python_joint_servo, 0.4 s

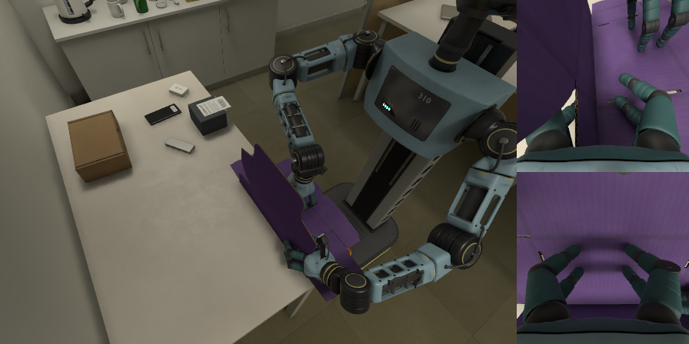R joints 82 20 -96 93 82 -81 -16, 441 -25 817, 0 0 -100, 1 100 0, 60, tips 19 -38 131, 19 38 131, -19 38 131, -19 -38 131. L joints 36 26 -26 70 92 -81 -1, 543 105 833, 2 -85 -53, -97 11 -21, 45, tips 19 30 131, 19 -32 131, -19 -30 131, -19 26 129. Torso joints 640. Base. Camera 826 298 1618, -34 -49 -80, -84 54 3
right.servo_j([1.425, 0.355, -1.681, 1.624, 1.427, -1.421, -0.275])
right.gripper.move(0.060)
right.move_thumb(0.019, -0.038, 0.131)
right.move_index(0.019, 0.038, 0.131)
right.move_middle(-0.019, 0.038, 0.131)
right.move_ring(-0.019, -0.038, 0.131)
left.servo_j([0.636, 0.447, -0.457, 1.213, 1.599, -1.418, -0.023])
left.gripper.move(0.045)
left.move_thumb(0.019, 0.030, 0.131)
left.move_index(0.019, -0.032, 0.131)
left.move_middle(-0.019, -0.030, 0.131)
left.move_ring(-0.019, 0.026, 0.129)
torso.move(0.640)
base.move(0.000, 0.000, 0.000)

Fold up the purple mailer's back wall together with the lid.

right.servo_j([1.474, 0.382, -1.700, 1.944, 1.285, -1.456, 0.038])
right.gripper.move(0.024)
right.move_thumb(0.019, -0.018, 0.131)
right.move_index(0.019, 0.019, 0.131)
right.move_middle(-0.019, 0.021, 0.131)
right.move_ring(-0.019, -0.020, 0.131)
left.servo_j([0.627, 0.440, -0.460, 1.199, 1.592, -1.405, -0.049])
left.gripper.move(0.028)
left.move_index(0.019, -0.021, 0.129)
left.move_ring(-0.019, 0.036, 0.133)
torso.move(0.639)
